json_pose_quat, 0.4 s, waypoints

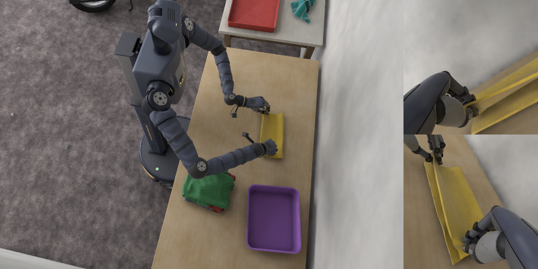R 594 -162 816, 1 6 -100, 68 74 5, 0, tips 14 38 125, 21 50 125, 3 52 126, -13 47 122, -27 49 110. L 573 70 815, 69 0 -73, -72 -6 -69, 0, tips 14 -41 124, 21 -53 127, 4 -50 125, -13 -46 122, -28 -49 110. Base. Camera 441 -902 2382, -11 44 -89, 98 20 -2
{"right": {"position": [0.594, -0.162, 0.816], "rotation": [0.007, -0.362, -0.932, -0.030], "gripper": 0.000, "thumb": [0.014, 0.038, 0.125], "index": [0.021, 0.050, 0.125], "middle": [0.003, 0.052, 0.126], "ring": [-0.013, 0.047, 0.122], "little": [-0.027, 0.049, 0.110]}, "left": {"position": [0.573, 0.070, 0.815], "rotation": [0.255, -0.676, 0.637, -0.268], "gripper": 0.000, "thumb": [0.014, -0.041, 0.124], "index": [0.021, -0.053, 0.127], "middle": [0.004, -0.050, 0.125], "ring": [-0.013, -0.046, 0.122], "little": [-0.028, -0.049, 0.110]}, "base": [0.000, 0.000, 0.000]}

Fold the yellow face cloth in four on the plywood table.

{"right": {"position": [0.589, -0.165, 0.806], "rotation": [0.002, -0.362, -0.932, -0.025], "thumb": [0.019, 0.074, 0.105], "index": [0.019, 0.029, 0.115], "middle": [0.005, 0.040, 0.120], "ring": [-0.013, 0.048, 0.122], "little": [-0.027, 0.050, 0.110]}, "left": {"position": [0.570, 0.070, 0.806], "rotation": [0.267, -0.674, 0.632, -0.274], "thumb": [0.019, -0.076, 0.105], "index": [0.019, -0.030, 0.116], "middle": [0.005, -0.041, 0.120], "little": [-0.027, -0.049, 0.110]}}
